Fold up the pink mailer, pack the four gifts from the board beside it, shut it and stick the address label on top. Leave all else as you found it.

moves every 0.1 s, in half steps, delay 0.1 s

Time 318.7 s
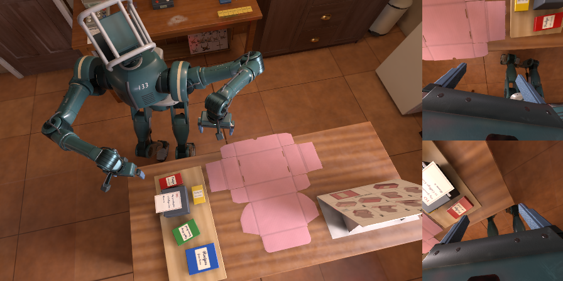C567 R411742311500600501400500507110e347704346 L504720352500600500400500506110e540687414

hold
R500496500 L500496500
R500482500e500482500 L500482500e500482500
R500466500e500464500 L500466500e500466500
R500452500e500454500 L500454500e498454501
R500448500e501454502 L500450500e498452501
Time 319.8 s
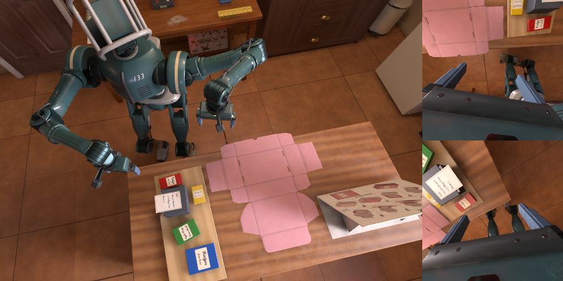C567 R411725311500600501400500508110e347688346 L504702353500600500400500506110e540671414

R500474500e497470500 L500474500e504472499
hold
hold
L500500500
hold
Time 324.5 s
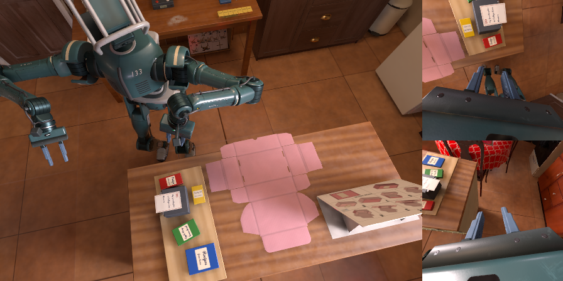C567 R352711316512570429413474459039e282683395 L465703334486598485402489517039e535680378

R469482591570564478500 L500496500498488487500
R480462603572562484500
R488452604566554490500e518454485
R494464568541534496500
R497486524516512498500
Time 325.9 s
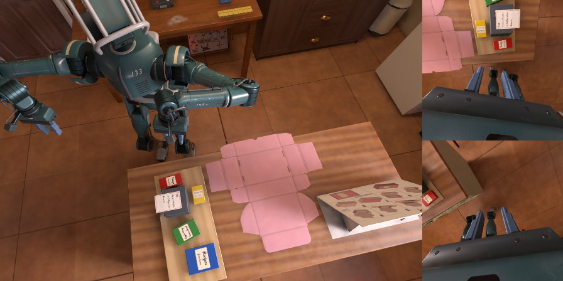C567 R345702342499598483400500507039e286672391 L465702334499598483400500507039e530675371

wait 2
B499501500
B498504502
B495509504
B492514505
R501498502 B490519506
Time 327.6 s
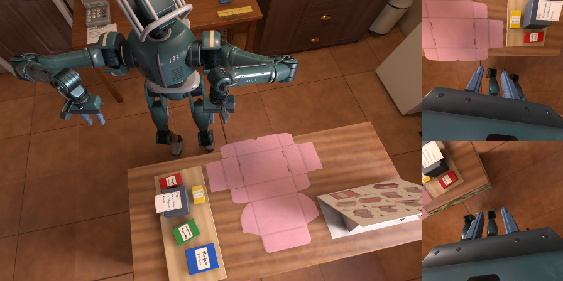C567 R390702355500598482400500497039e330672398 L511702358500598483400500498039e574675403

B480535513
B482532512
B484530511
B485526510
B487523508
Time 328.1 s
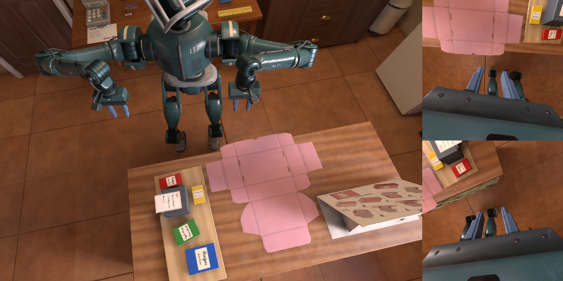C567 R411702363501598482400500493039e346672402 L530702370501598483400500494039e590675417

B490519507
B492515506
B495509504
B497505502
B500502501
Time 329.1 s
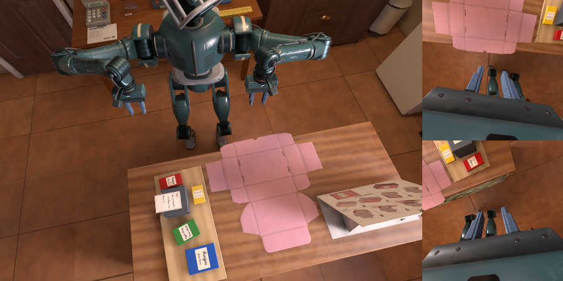C567 R428702364502598483401500489039e363672401 L547702377502598483401500490039e606675425

B514527508
B516530510
B518533511
B519535511
B520536512
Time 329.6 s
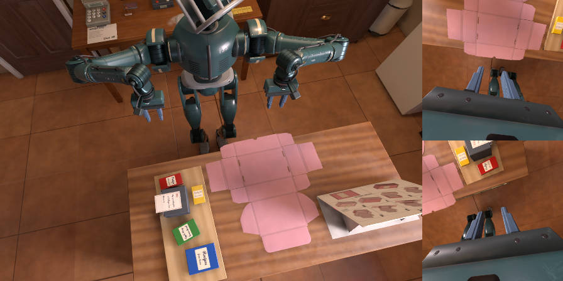C567 R448702356502598483401500486039e383672390 L567702372502598483401500486039e625675422

B521537512
B521538512
B521538512
B520537513
B519535512
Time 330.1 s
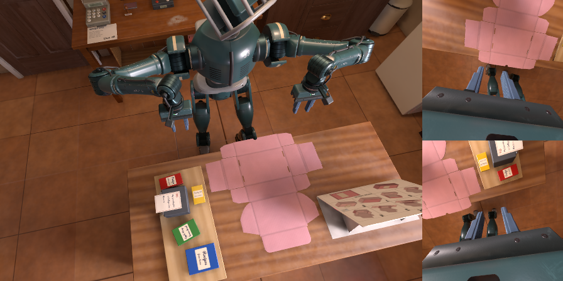C567 R472702347503598483402500482039e403672379 L590702368503598483402500482039e644675421

B518533511
B517531510
B516528509
B514525508
B512521507
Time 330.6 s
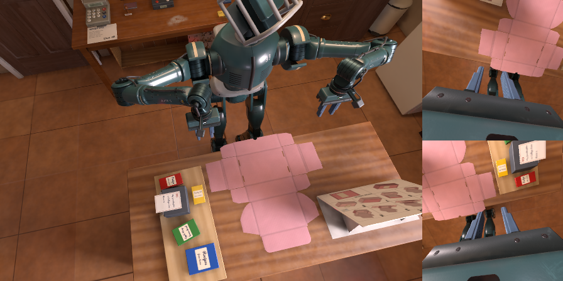C567 R495702339504598483402500478039e425672369 L612702365503598483402500478039e664675420

B509517505
B506512504
B504507503
hold
hold
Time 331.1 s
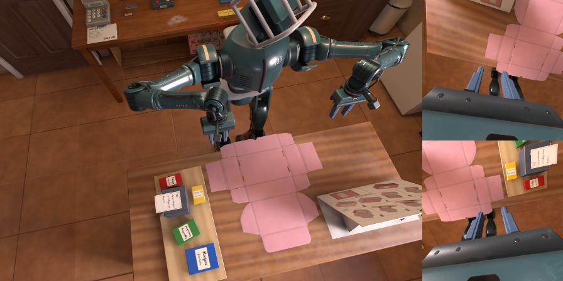C567 R506702336504598483403500476039e435672364 L623702364504598483403500477039e673675420

hold
hold
hold
hold
hold
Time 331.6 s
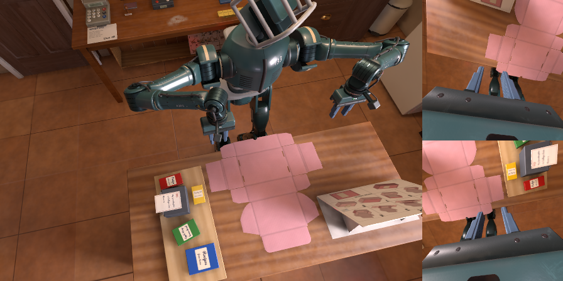C567 R506702336504598483403500476039e435672364 L623702364504598483403500477039e673675420

R499550513503500500461 L493550507503500500461
R498600526508500501500 L484600516508500501500
R496620532511500502500 L481622518511500502500
R495618531508502501500 L481620518508500501500
R496618532508502501500e487536506 L482620520508500501500e507536503
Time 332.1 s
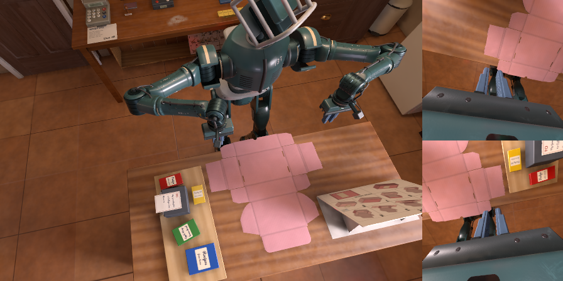C567 R505722341503599488403500476010e432679365 L620723367503599489403500477012e675681420

R498618531510500503500e491532501 L482618520510500503500
R498616531508500501500 L482618520510500503500
R498618531510500500500 L481618518508502501500
R496618530510500500500 L483618517508502501500
R497618524508500501500 L486618515507500503500
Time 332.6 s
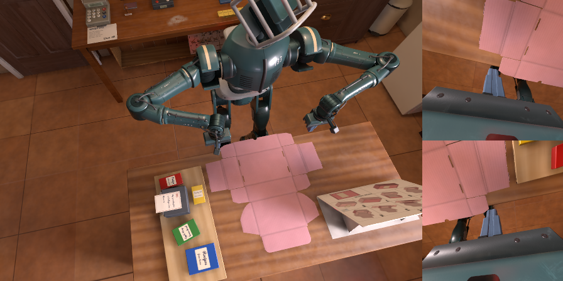C567 R504758350501600498403500477000e431692364 L614758373501600498403501478000e675695417

R499618516e514538485 L490620510504498502500
R499610508e516532484 L495612506
R500568503500500500500e510524490 L498568504e493524490
R500522500 L500522500
R500500500
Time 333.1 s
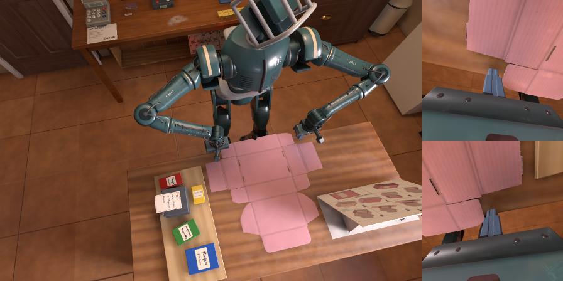C567 R504780352500600500403500477000e434699361 L613780374500600500403500477000e673704414

hold
hold
hold
R505520497500502500500 L496510501500502500500
R510538493500504500500 L492522499
R518530497 L489530498500502500500
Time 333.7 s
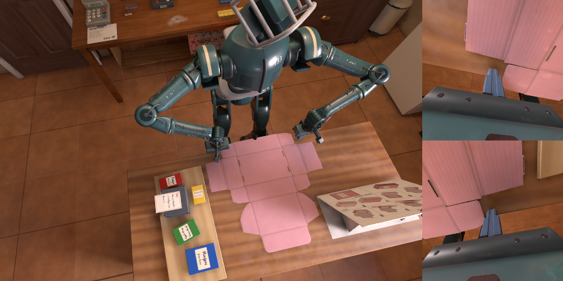C567 R505783352500600500402500478000e434700361 L612782374500600500403500478000e673704413

R523510501 L489526498
R524512503 L483518497
L472518495
L472518495501502504500
hold
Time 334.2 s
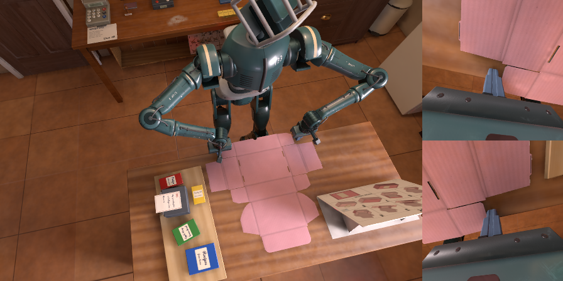C567 R507784352498600500402498479000e438702357 L611784374503600500402503478000e671706410

hold
hold
R513508498 L479512495
R517504496 L483506490
R522504489501502494500 L495504479
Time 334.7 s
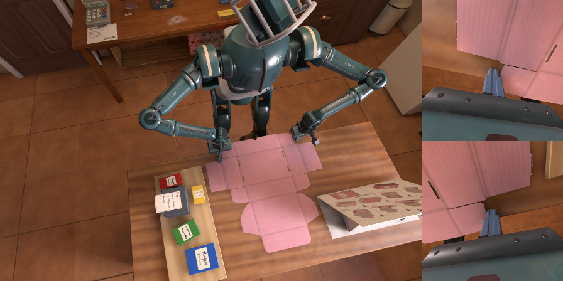C567 R507784352498600500402498479000e438702357 L609784374502600500402502479000e671706409

R522504482500504497500 L508504470498502504500
R523504477499504498500 L521504461497504502500
R526504474499504498500 L524504461498504501500
R523504477 L518504470
R516504484 L510504483
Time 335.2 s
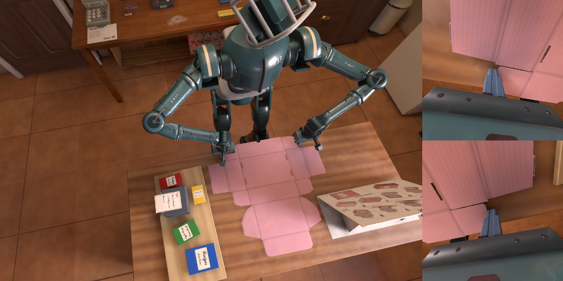C567 R512784348499600501402499481000e442703354 L613784366500600500402500482000e670706408

L504504492
R508504494
hold
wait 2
R508490497498498497500 L498490497500498500500e499490496
R509474496498496497500 L492474496500496500500e501482494
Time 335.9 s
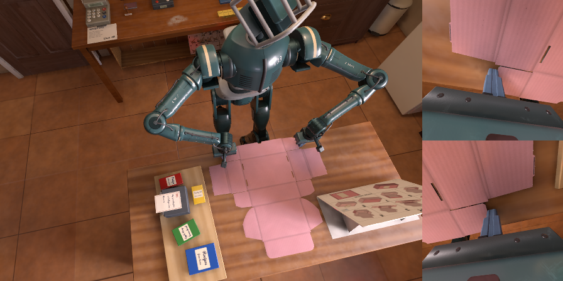C567 R513784347499600501402499481000e443703353 L614784365501600500402501481000e670706408

R511460502 L483460497
R516454506 L479454498500500503500
R527452508e515476487 L470452496
R536454509 L464454494
R546460509503498493500 L453460492499500506500
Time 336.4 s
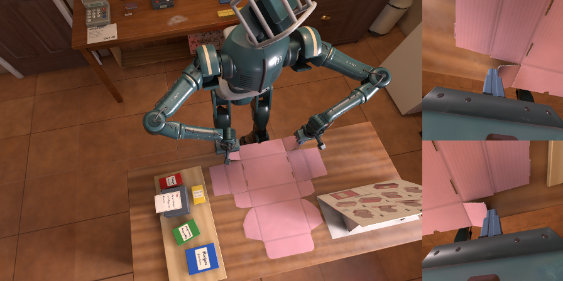C567 R517772347499600500402499480000e444698352 L610772364501600500402501480000e670701406

R554470511504498488500 L444468490498500511500
R561482513505500482500 L439482489497500520500
R562492515504500478500 L440490488496500525500
R564502514504500475500 L440500488494500526500
R561514513506498474500 L440512488496500525500
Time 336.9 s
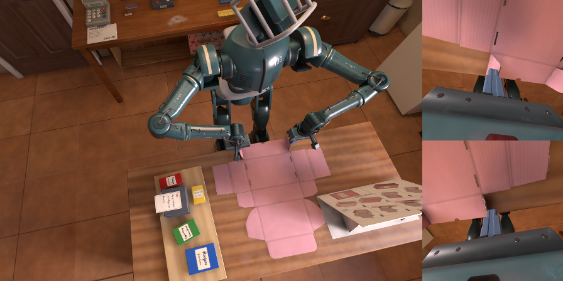C567 R531766350513599502403513481000e450697348 L595766361486599497403486480000e667701401

R552532512507498475500e509526496 L448522488495500523500e494520495
R546540509505498477500 L455530488495500523500
R539536509502500479500 L463536492495500521500
R532538507502500482500 L469540495495500518500
R522538504502500489500 L478538496498500511500
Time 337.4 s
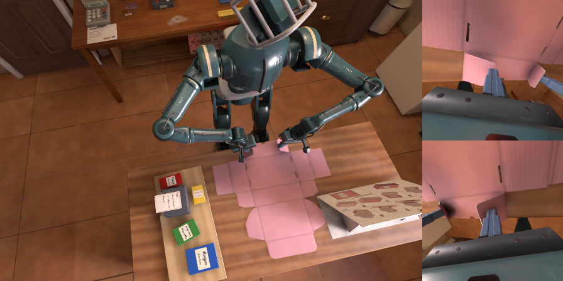C567 R545775353535594507408535481000e452706348 L582775358465593493409464481000e665709400

R513526501 L488526496500500503500
R487476495499500506500 L513478501501500494500
R460426484498500514500 L541428503502500486500
R440410471495500523500 L567410497504500478500
R430420456493500532500e485434503 L580420488507500468500e511434502
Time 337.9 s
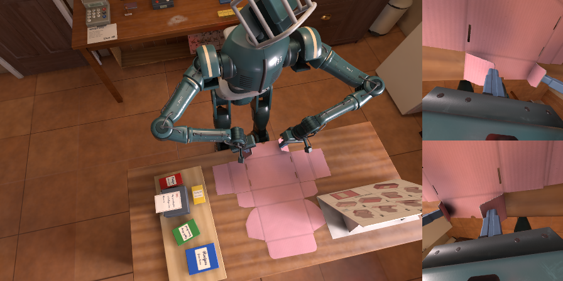C567 R539766350528596505406528480000e450700348 L588766358472596494406472481000e667704401

R428448433494500533500e491448501 L590448468509500467500
R432478414496500530500e497468502 L596478452508500470500e499476496
R440500401496500525500 L595500437506500474500e496484491
R447510393495500523500 L590512426504500478500
R464522391496500515500 L575524415502500486500
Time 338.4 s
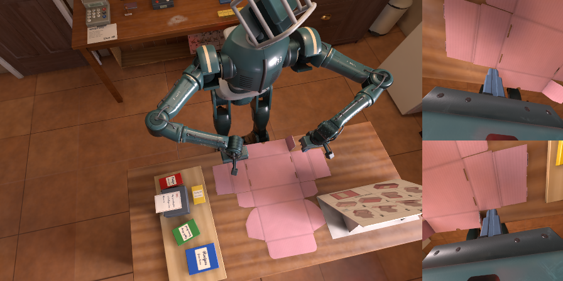C567 R522760327503600501402503480000e450693348 L613760344497600499402497480000e666696398

R482532388 L556534406
R492540388e543514477 L548540402
R496544390498500501500 L544544400
R501554401498500501500 L537558410
R503564422 L527566427e450532457
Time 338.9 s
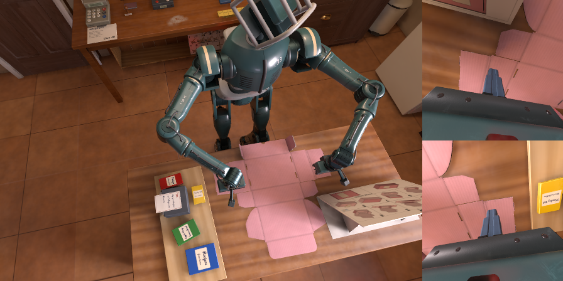C567 R520770301500600501402500480000e458696344 L625770322500600501402500480000e659700389

R504546453 L514546458e467520474
Le489504491
hold
L500500500
hold
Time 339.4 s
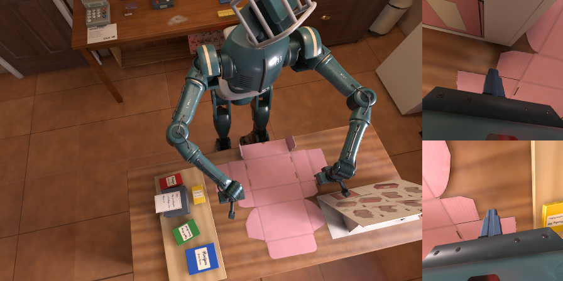C567 R520777293500600500402500480000e467701341 L628777314500600500402500480000e652704383

hold
R520520503500504500500 L511520492500502500500
R535540507500506500500 L520538483500506500500
R532538507500504500500 L512538486
R517522503 L498522494
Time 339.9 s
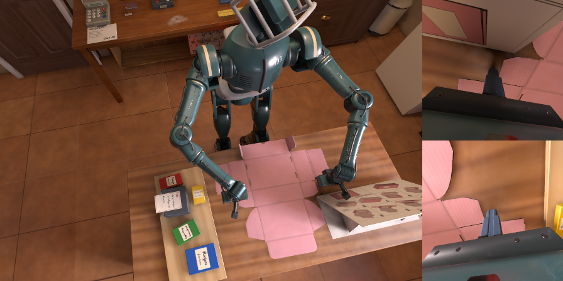C567 R525783294500600500402500482000e470703340 L631782312500600500402500483000e650707382

R512508504 L486508498
R518502505 L479504498
R517490503 L482490498
R511474502 L487474499
R513456501 L486458498
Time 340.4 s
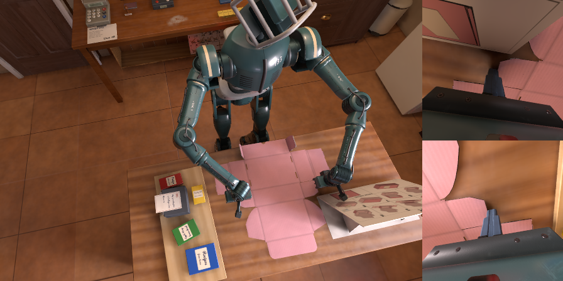C567 R528782294499600500402499483000e472704340 L628781311501600500402501483000e648707381

R520450503 L480452497
R528452505 L471452494
R536454506500500497500 L461454493
R547460508503500493500e517480493 L451460493499502506500e490478493
R556468510502500489500e521486495 L443468492499502513500e490486493
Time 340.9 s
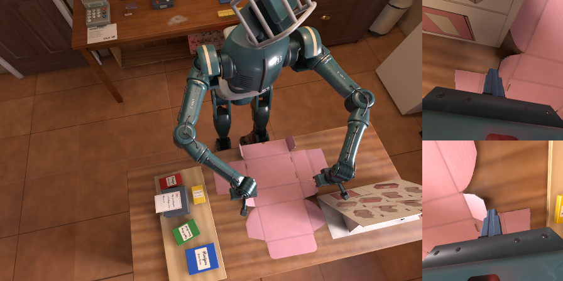C567 R533770295500600500401500483000e474700339 L623770310501600500402501482000e648703380

R563480509502500482500e512498496 L437482491497502520500e491500494
R566494510504500475500e513510498 L437494491497500524500e493512497
R563506509504500475500 L437506491496500525500e493520497
R560510509504500475500 L439510489496500525500e490520497
R553522509504500475500 L444522490496500525500e489524495
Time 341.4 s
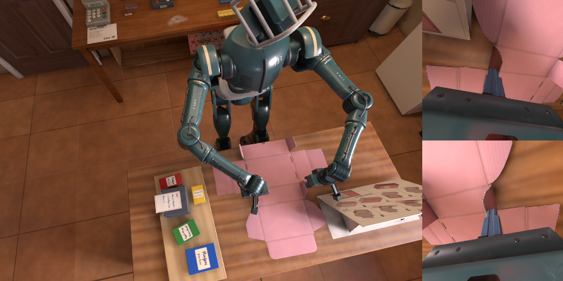C567 R551768298520598504403520484000e479701338 L605767308480598496404480483000e645704378

R547530508503500476500 L454530491495500523500e492532499
R539538507502498479500 L464538494496500522500e493538505
R531540505503500480500 L469540495498500518500e490534503
R522538504502500489500 L475538496498500511500
R512526504 L484526499500500503500
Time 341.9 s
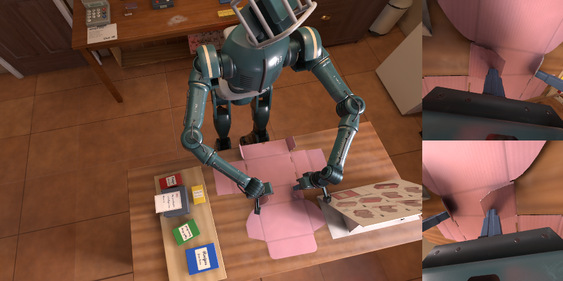C567 R560777300537593507409537484000e480710339 L595777306463593494409462484000e642712378

R488478501499500506500 L512478506501500494500
R460430502499500513500 L539430514501500487500
R436410506496500522500 L558410527502500479500
R422420518494500529500e458434500 L567420543505500469500
R409446527495500531500e447440508 L577446553507500468500
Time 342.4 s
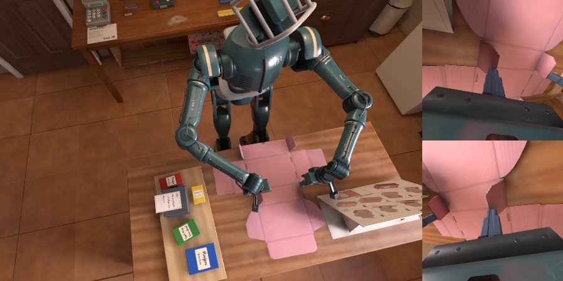C567 R551764301526597504405526483000e476703339 L604764310474596495405474484000e648706380

R398470533496500530500 L584470563506500471500e550458540
R392490537497500527500 L590492571506500474500e555472554
R388502540497500524500 L592504575505500477500e553484558
R391518540499500516500 L589518574504500485500e552492563
R394532538500500510500 L587530568503500493500
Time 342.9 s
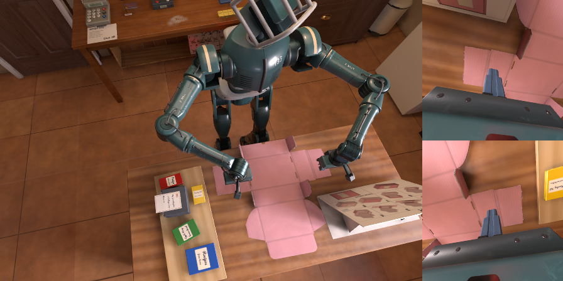C567 R524759310503600500402503483000e459692343 L627759328498600499402498483000e662696393

R398538533 L584536563
R406544530 L579546559
R423564523 L564564545
R448574513e473518524 L547574528500500497500
R473552504 L525552512
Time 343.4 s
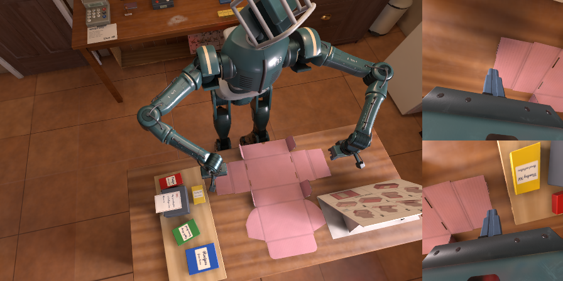C567 R500772318500600500402500483000e439697356 L646772343499600500401499483000e672700411

R491518501 L508520504500500500500
R498502501
hold
hold
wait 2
R500522497 L496522501
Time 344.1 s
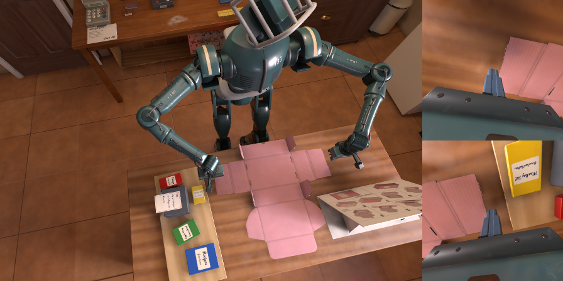C567 R498777318500600500402500483000e438698357 L648777344500600500401500483000e673701412

R499542496 L494542502
R502538499 L494538502500498500500
R506522501 L493520500
R512508504 L487508499
R515502504 L483502497
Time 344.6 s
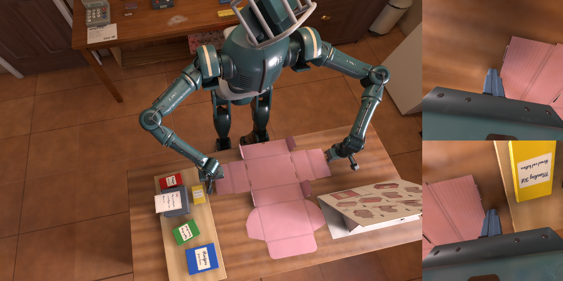C567 R498784318500600500402500483000e440701355 L647784344500600500402500482000e672704411

R508504501 L480502497
R494504499 L479504495
R480504497 L469504495
R472502495 L461502493
R479488495 L467488494
